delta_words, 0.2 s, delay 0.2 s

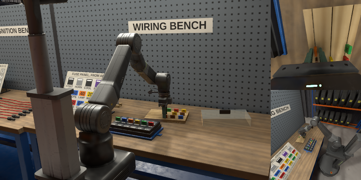R 141 623 1601, 0 100 0, 31 0 95, 20. Base. Camera 659, -2 27 96, 100 6 0

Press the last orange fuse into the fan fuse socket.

R right 0 tipaway 0 close 17 B500500500
